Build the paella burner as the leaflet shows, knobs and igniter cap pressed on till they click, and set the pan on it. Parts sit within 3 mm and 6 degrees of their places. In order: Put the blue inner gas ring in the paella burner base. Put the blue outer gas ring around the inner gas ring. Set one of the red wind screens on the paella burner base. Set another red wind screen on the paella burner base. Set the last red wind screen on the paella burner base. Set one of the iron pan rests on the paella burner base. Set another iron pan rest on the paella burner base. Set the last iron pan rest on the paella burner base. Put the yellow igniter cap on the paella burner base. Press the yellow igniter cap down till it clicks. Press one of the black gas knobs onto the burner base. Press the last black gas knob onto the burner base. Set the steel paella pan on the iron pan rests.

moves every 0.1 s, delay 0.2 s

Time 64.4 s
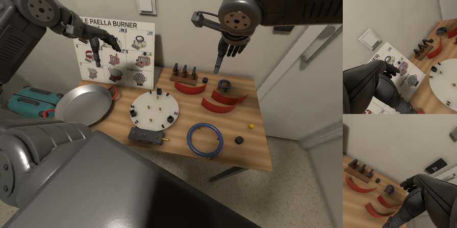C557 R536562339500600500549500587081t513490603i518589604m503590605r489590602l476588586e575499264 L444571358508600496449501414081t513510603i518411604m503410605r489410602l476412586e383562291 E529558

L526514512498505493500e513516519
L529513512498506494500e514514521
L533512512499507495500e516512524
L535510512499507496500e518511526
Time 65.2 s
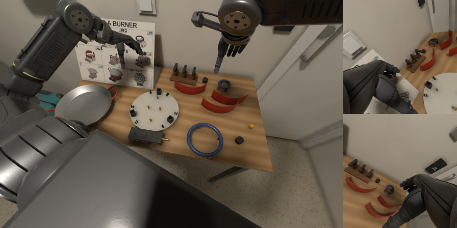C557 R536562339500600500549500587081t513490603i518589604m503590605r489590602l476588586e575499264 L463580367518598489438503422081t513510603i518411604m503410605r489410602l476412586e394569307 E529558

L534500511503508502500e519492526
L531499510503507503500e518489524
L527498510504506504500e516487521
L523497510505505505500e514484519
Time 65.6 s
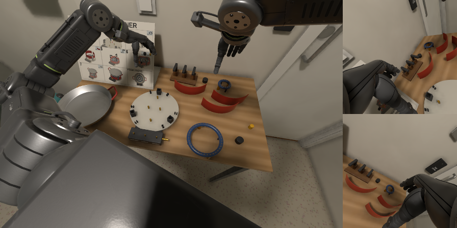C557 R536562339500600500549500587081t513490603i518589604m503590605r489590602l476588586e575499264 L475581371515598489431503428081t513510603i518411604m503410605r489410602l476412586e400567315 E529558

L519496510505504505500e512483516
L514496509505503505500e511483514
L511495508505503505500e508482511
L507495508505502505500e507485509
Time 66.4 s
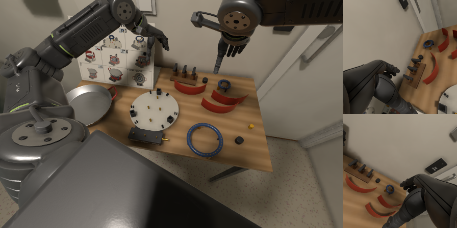C557 R536562339500600500549500587081t513490603i518589604m503590605r489590602l476588586e575499264 L485579378502600498425500434081t513510603i518411604m503410605r489410602l476412586e407557324 E529558

Le502496502
L500499500501500501500
hold
hold
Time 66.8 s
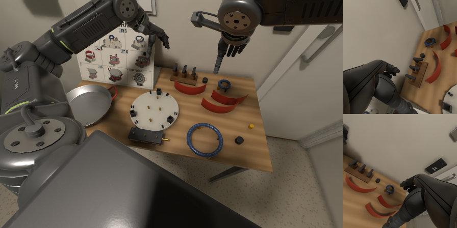C557 R536562339500600500549500587081t513490603i518589604m503590605r489590602l476588586e575499264 L485579379500600499425500434081t513510603i518411604m503410605r489410602l476412586e407555324 E529558

hold
hold
L501499498
L501498497
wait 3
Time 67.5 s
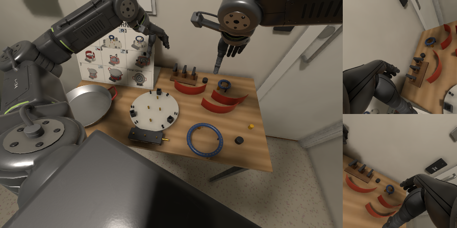C557 R536562339500600500549500587081t513490603i518589604m503590605r489590602l476588586e575499264 L485579379500600500425500434081t513510603i518411604m503410605r489410602l476412586e407555324 E529558

hold
B499500505
B498500517
B497500531
B495499544
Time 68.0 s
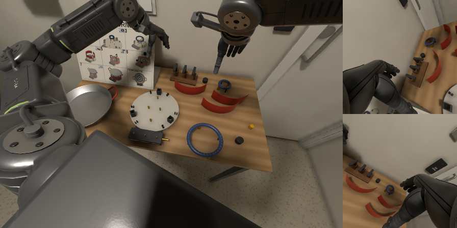C557 R536562339500600500549500587081t513490603i518589604m503590605r489590602l476588586e574499264 L485579379500600500425500434081t513510603i518411604m503410605r489410602l476412586e405555323 E529558

B494499556
B493499564
B492499569
B492499571
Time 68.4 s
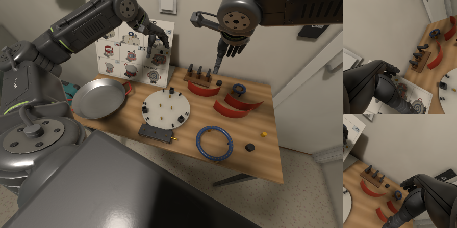C557 R536562339500600500549500587081t513490603i518589604m503590605r489590602l476588586e573499265 L485579379500600500425500434081t513510603i518411604m503410605r489410602l476412586e404555322 E529558

B493499569
B493499564
B494499556
B495499545
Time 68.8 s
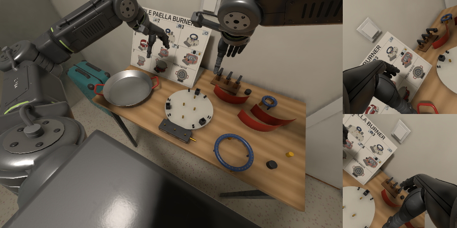C557 R536562339500600500549500587081t513490603i518589604m503590605r489590602l476588586e574499265 L485579379500600500425500434081t513510603i518411604m503410605r489410602l476412586e405555322 E529558

B497500531
B498500517
hold
hold
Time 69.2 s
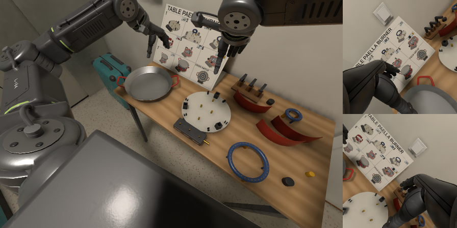C557 R536562339500600500549500587081t513490603i518589604m503590605r489590602l476588586e575499264 L485579379500600500425500434081t513510603i518411604m503410605r489410602l476412586e407555324 E529558

hold
hold
hold
hold
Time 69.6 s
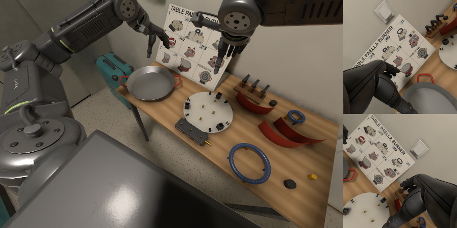C557 R536562339500600500549500587081t513490603i518589604m503590605r489590602l476588586e574499264 L485579379500600500425500434081t513510603i518411604m503410605r489410602l476412586e407555324 E529558

Rr500499500
Ri501500500m501500500r500483501l501493503
Ri502500500r501456489l503469505
Rm502500500r502446464l506449489
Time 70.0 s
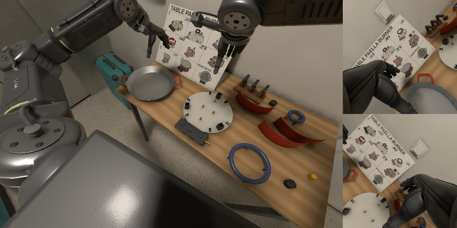C557 R536562339500600500549500587081t513490603i518589604m504590605r489580603l477584588e575499264 L485579379500600500425500434081t513510603i518411604m503410605r489410602l476412586e407555324 E529558

Rr502463455l505453465
Rr501486465l504475460
Rl501496474
Rr500500496l500501493
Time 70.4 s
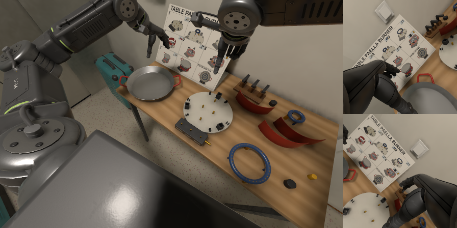C557 R536562339500600500549500587081t513490603i520589604m505590605r491534559l482532555e575499264 L485579379500600500425500434081t513510603i518411604m503410605r489410602l476412586e407555324 E529558

R502499498r500500498l501500498
R512497497500498500500l500500498
R524497496500496500500l500500498
R541504495500494500500
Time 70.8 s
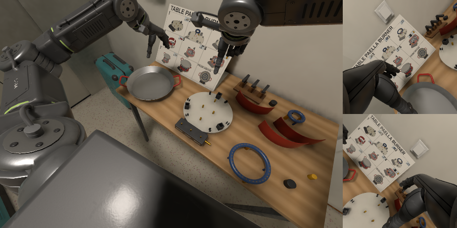C557 R537562339500600500549500587081t513489603i520589604m505590605r491534556l482532551e576499263 L485579379500600500425500434081t513510603i518411604m503410605r489410602l476412586e407555324 E529558

R554513494500492500500e541512481
R565524493500491500500e547518477
R570531492500490500500e549524475
R573535492500490500500e548529473
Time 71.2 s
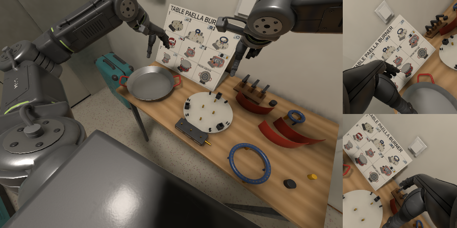C557 R553566338500600500541500591081t513489603i520589604m505590605r491533556l482533550e588503257 L485579379500600500425500434081t513510603i518411604m503410605r489410602l476412586e407555324 E529558

R573537491500489500500e545532472
R574538491500489500500e540534472
R574539491501489500500e535534473
R574539492501490500500e534542474
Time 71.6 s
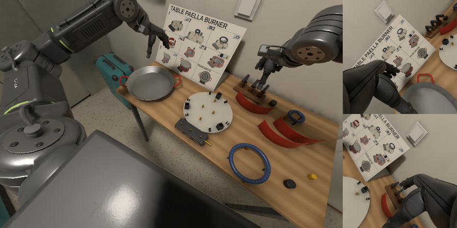C557 R577578335500600499529501596081t513489603i520589604m505590605r491533556l482533550e603513248 L485579379500600500425500434081t513510603i518411604m503410605r489410602l476412586e407555324 E529558

R574539491501490500500e530545476
R574539491500490499500
R574539491500489499500
R573539492501489499500
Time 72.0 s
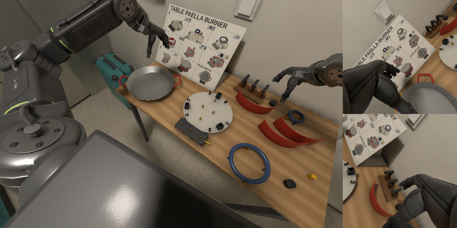C557 R602591333499600500517500598081t513489603i520589604m505590605r491533556l482533550e614526239 L484579379500600500425500434081t513510603i518411604m503410605r489410602l476412586e407555324 E529558

R572540492501490499500
R567541492501491499500
R559541493501492499500
R546538494501493500500
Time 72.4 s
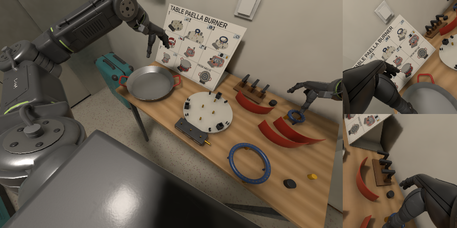C557 R626604331499600499505501600081t513489603i520589604m505590605r491533556l482533550e618540236 L484578379500600500425500434081t513510603i518411604m503410605r489410602l476412586e406555325 E529558

R532533496501495500500
R517522497
R507511499
R501503499500499499500
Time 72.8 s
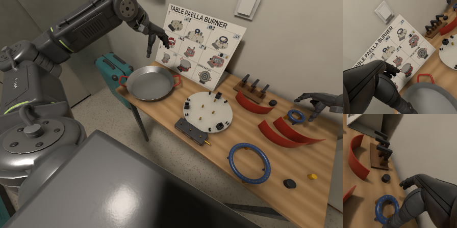C557 R638616329499600500499500600081t513489603i520589604m505590605r491533556l482533550e617552238 L484578379500600500425500434081t513510603i518411604m503410605r489410602l476412586e406555324 E529558

hold
hold
hold
R498504499
R498509499e498503505
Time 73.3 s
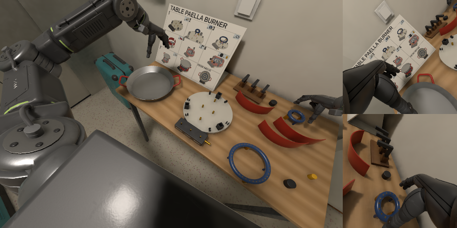C557 R639617329500600500498500600081t513489603i520589604m505590605r491533556l482533550e617553239 L484578379500600500425500434081t513510603i518411604m503410605r489410602l476412586e406555325 E529558

R498515499e497506506
R498518499
R499519499
R500516499
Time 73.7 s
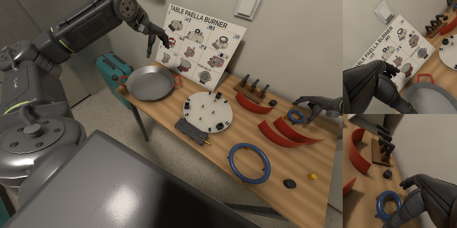C557 R639622329500600500498500600081t513489603i520589604m505590605r491533556l482533550e616554240 L484579379500600500425500434081t513510603i518411604m503410605r489410602l476412586e406555324 E529558

R500510499
R499505499
hold
hold
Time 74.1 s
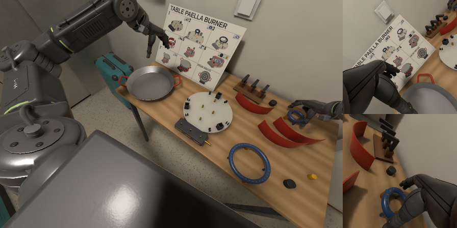C557 R639626329500600500498500600081t513489603i520589604m505590605r491533556l482533550e616557241 L484579379500600500425500434081t513510603i518411604m503410605r489410602l476412586e406555324 E529558

hold
hold
hold
R499498498
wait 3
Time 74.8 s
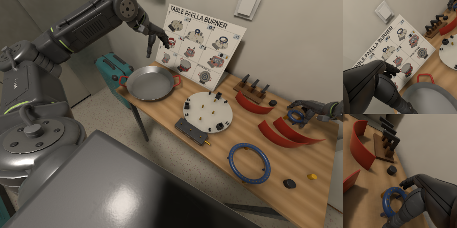C557 R638626329500600500498500600081t513489603i520589604m505590605r491533556l482533550e616557241 L484579379500600500425500434081t513510603i518411604m503410605r489410602l476412586e406555324 E529558

Rt500503501i500495501m500497500
Rt500505501i500492501m500495500
Rm500495500
Rt500505501i500495500m500495500
Rt500506500i500495500m500495500
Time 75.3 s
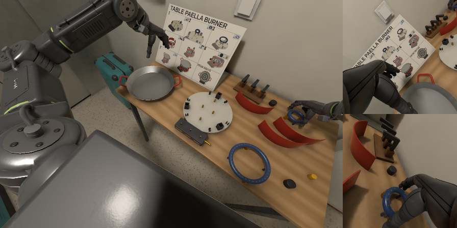C557 R639626329500600500498500600075t513495604i520581605m505584605r491533556l482533550e616557240 L484579379500600500425500434081t513510603i518411604m503410605r489410602l476412586e406555324 E529558

Ri500495500m500495500
Rt500504500i500495500m500495500
Rt500499500i501500500m500495500
Ri500501500m500495500
Rm500495500
Rt500502500i500499500m500499500
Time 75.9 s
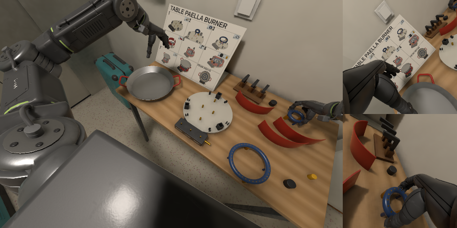C557 R638626329500600500498500600067t513497604i520577605m505577605r491533556l482533550e616557240 L484579379500600500425500434081t513510603i518411604m503410605r489410602l476412586e406555324 E529558

Rt500508501i500496500m500498500r500500499l500500499
Rt500513501i500494500m500497499r500500497l500500498
Rt500514501i500494500m500494499l501500498
Rl501501498
Ri499493501m500493500r500500498l501501498
Rr500500498
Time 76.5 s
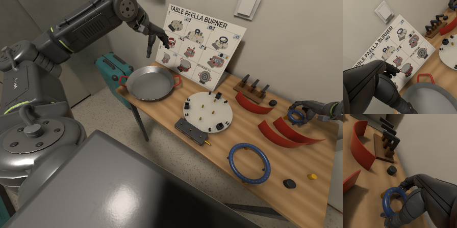C557 R638626329500600500498500600064t513500605i520576605m505576605r492533553l482533548e616557240 L484579379500600500425500434081t513510603i518411604m503410605r489410602l476412586e406555324 E529558

Rr500500498l500500498
hold
Rr500500498l500500498
hold
R499495499
R499487499r500501498l500501498
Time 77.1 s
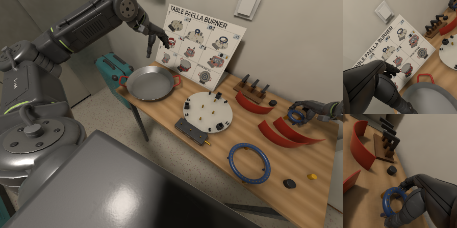C557 R638626329500600500498500600064t513499605i520575606m505576605r492533550l482534545e616557240 L484579379500600500425500434081t513510603i518411604m503410605r489410602l476412586e406555324 E529558

R495478499500501499500
R488470500500502499500
R477464501500503500500
R465457502500504500500e503464494
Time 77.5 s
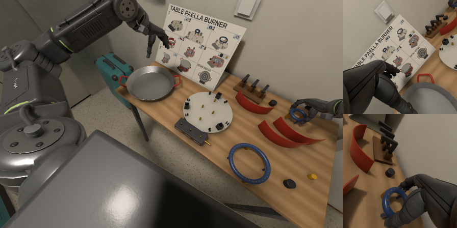C557 R637620329501600500499500600064t513499605i520575606m505576605r492534548l482534543e617553239 L484579379500600500425500434081t513510603i518411604m503410605r489410602l476412586e406555324 E529558

R453456503500506500500r500501499l500501500e500457495
R443459504500507500500e496455500
R435470505500508501500e494467505
R429482505500509501500e492479513
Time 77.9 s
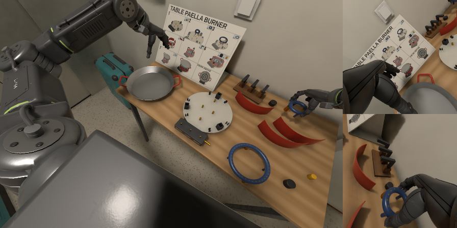C557 R621605331501600500506500600064t513499605i520575606m505576605r492535547l482535543e617540236 L484579379500600500425500434081t513510603i518411604m503410605r489410602l476412586e406555324 E529558

R425492506500510501500
R423497507500510501500
R423499507501510501500
R423502507501510501500
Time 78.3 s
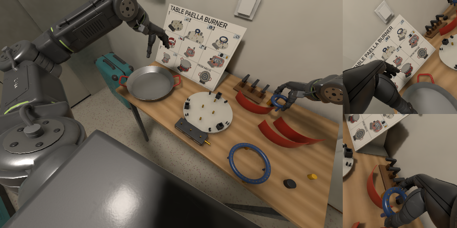C557 R599602333501600500516500599064t513499605i520575606m505576605r492535547l482535543e614533241 L484579379500600500425500434081t513510603i518411604m503410605r489410602l476412586e407555325 E529558

R423504506500509501500e475498542
R423506506500509501500e470498545
R424507506500509500500
R425510506501510500500
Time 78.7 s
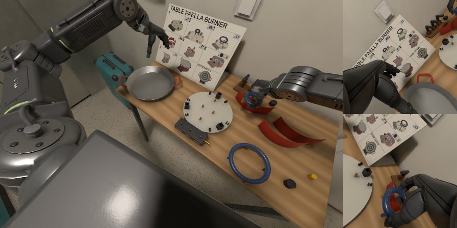C557 R573604336500600500527500596064t513499605i520575606m505576605r492535547l482535543e607532254 L484579379500600500425500434081t513510603i518411604m503410605r489410602l476412586e407555324 E529558

R430512506501509500500
R438515504501508501500e459513540
R452516503500506501500
R466518501500504500500
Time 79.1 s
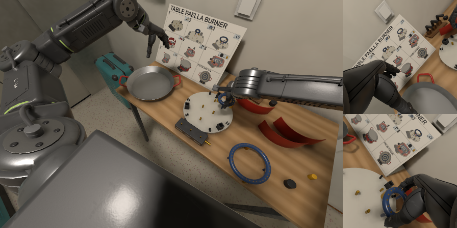C557 R550608339500600500537500593064t513499605i520575606m505576605r492535547l482535543e594535270 L485579379500600500425500434081t513510603i518411604m503410605r489410602l476412586e407555324 E529558

R480515500500503500500
R490510499
hold
hold
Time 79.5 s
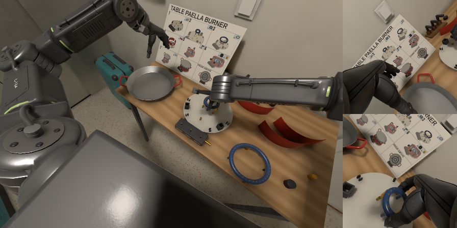C557 R541613339500600500541500591064t513499605i520575606m505576605r492535547l482535543e587539276 L485579379500600500425500434081t513510603i518411604m503410605r489410602l476412586e407555324 E529558

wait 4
R501499499
hold
hold
R502500499501500501500
R503501499501499503500
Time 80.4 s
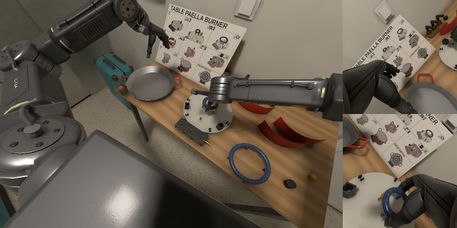C557 R541614339500600500541500591064t513499605i520575606m505576605r492535547l482535543e587539276 L485579379500600500425500434081t513510603i518411604m503410605r489410602l476412586e407555324 E529558

R503503499
R502504499
R501505499
R500506499501500500500
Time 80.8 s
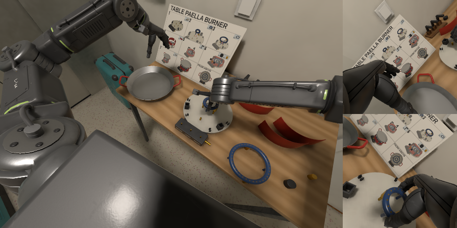C557 R541615340498600501540500591064t513499605i520575606m505576605r492535547l482535543e588540275 L485579379500600500425500434081t513510603i518411604m503410605r489410602l476412586e407555324 E529558

R500507498
R500507498
R500508498
R501510499
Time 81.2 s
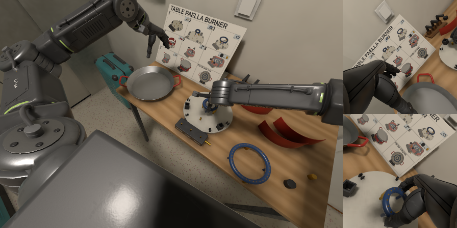C557 R541617340498600501540500591064t513499605i520575606m505576605r492535547l482535543e588542275 L485579379500600500425500434081t513510603i518411604m503410605r489410602l476412586e407555324 E529558

R501510499
R500508499e496504503
R500505499
hold
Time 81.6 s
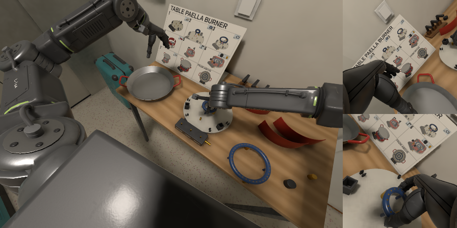C557 R541621340498600501540500591064t513499605i520575606m505576605r492535547l482535543e588544276 L485579379500600500425500434081t513510603i518411604m503410605r489410602l476412586e407555324 E529558

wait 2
Rt500510501i500496500m500495500r500501500
Rt500503500i500499500m500498500
Rt500499500i500501500m500501500r500499500
Rt500499500i500501500m500501500r500499500
Rt500498500i500502500m500502500
Rt500498500i500503500m500503500
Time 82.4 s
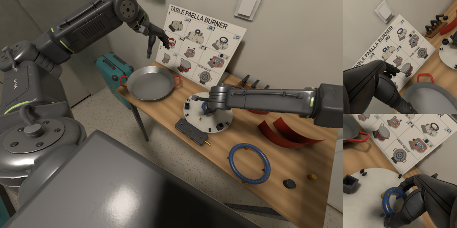C557 R541622340498600501540500591067t513497604i520577606m505577605r492535547l482535543e588544276 L485579379500600500425500434081t513510603i518411604m503410605r489410602l476412586e407555324 E529558

Rt500495500i500507500m500508500r500500501l500499501
Rt500493499m500511500l500500502
Rt500496499i500506500r500499505l500499503
Ri500505499r500499504l501498505
hold
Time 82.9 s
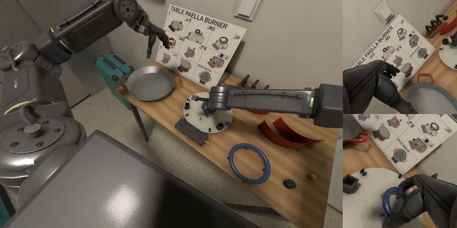C557 R541622340498600501540500591081t513491604i520584606m505586606r492535548l481535544e588544276 L485579379500600500425500434081t513510603i518411604m503410605r489410602l476412586e407555324 E529558

Rt500499500r500501503l500500502
Rr500501503l500500501
Rl500500501
hold
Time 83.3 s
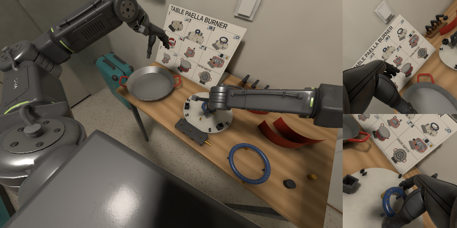C557 R541622340498600501540500591081t513490603i520588605m505589605r492534553l482533548e588544276 L485579379500600500425500434081t513510603i518411604m503410605r489410602l476412586e407555324 E529558

Rr500499501l500500501
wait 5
Li501500500r500507501l500501501
Lm501500500r500532497l501517506
Li502500500m502500500r501553476l505544499
Lr502547460l506553476
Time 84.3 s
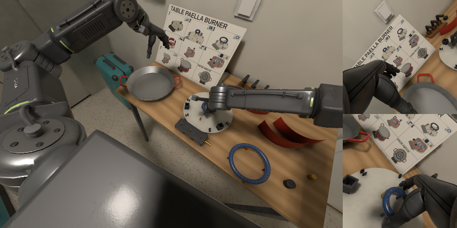C557 R541622340498600501540500591081t513490603i520588605m505589605r492534555l482533550e588544276 L485579379500600500425500434081t513510603i518411604m503410605r489414603l476413586e407555324 E529558

Lr502525458l504537460
Lr501505475
Lr500501493l500499485
Lr500500496l501499495
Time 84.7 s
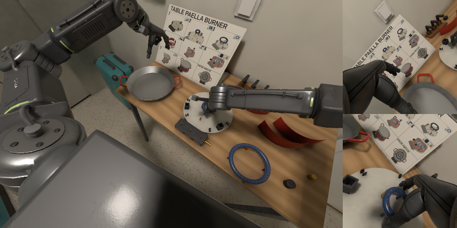C557 R541622340498600501540500591081t513490603i520588605m505589605r492534555l482533550e588544276 L485579379500600500425500434081t513511603i520411604m505410605r492466559l482468555e407555324 E529558

R501494498t500505501i500495501m500495500 L505497495500501500500t500495501i500508501m500506500
R501485498t500510501i500489501m500489500 L512492489500504500500t500489501i500514501m500511500
R501476498t500511501i500488500m500488500 L524492480500508500500t500489501i500514501m500512500l500500499
R502469496500498500500t500512500i500490500m500488500 L535497470500511500500t500487500i500511500m500512500
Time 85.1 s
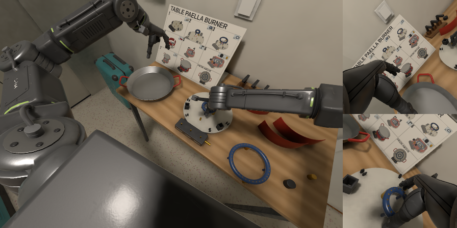C557 R541620339498600501540500591076t513495604i520583606m505584605r492534555l482533550e588543275 L486578378500600500424500435076t513506604i520419605m505416605r492467556l482467551e407555325 E529558

R508467488500492500500t499511500i500490500m500488500 L545505461500515500500t500488500i500511500m500512500
R518470474500482500500t499511500i500489500m500488500e530474471 L551512454500517500500t500488500i500511500m500512500
R527478460499472500500t500512500i500490500m500488500 L554518449500519500500t500487500i500510500m500512500
R534487450499466500500t500504500i500500499m500498500 L554521445500519500500t500494500i500502500m500502500
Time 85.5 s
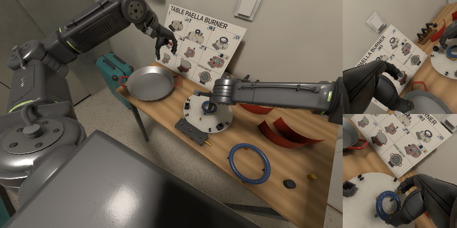C557 R543611337498600502536499593051t513507605i520571606m505571605r492534555l482533550e594537271 L497579369500600500416500446050t513493604i520431606m505429605r492467555l482467550e413557328 E529558

R536495445499462499500t501517497i499493499m500492498r500500499l501500499e550488436 L553522443500519500500t501482497i499508499m500508498r500499498l500500498
R537500443499461499500t500501500i500496500m500497500r499500500l501500500e543490433 L551522442500519499500t500499500i500502500m500503500r500499500l500501500
R536502443499460500500t500501500i500499500m500498500e538497429 L549522440500519499500t500494499i500505499m500505499l501500500e537516511
R536504443499460500500t501512497i499493499m500492498r500500499l500500499e533504427 L546523439500520499500t499505501i501498500m500500501r500500501l500500501e540516510
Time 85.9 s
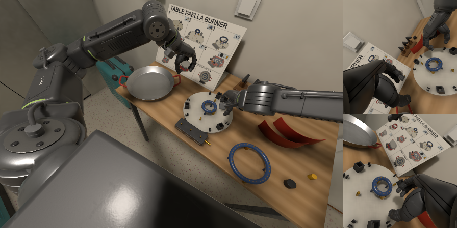C557 R553607322499600500498500600030t513520604i520563605m505562605r492534555l482533549e609531251 L515586351499600500406500465027t513479604i519440605m505438605r492466554l482467549e423563333 E529558

R537504444500460500500t500499500i500499500m500501500r500500501l500500501e528512426 L545523437500520500500e542513510
R537504444501461500500m500501500e522522426 L543524436499520500500e543509509
R536504445501461501500r500500501e516532427 L541524435499520500500e547511506
R536504444500460501500 L538523434500520500500e548514503
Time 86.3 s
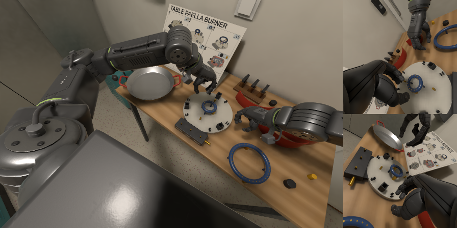C557 R566608303500600499453501588022t513524603i519559605m505558604r492534555l482533549e619534226 L530593331500600501401500488029t512481604i520440605m505439605r492466555l482467550e437567337 E529558

R534506446500461501500 L536524433500520499500e550518499
R532509449500463501500 L534525433500520499500
R526514457500469501500 L530527435499519499500
R521519466500475500500 L525529440499517500500
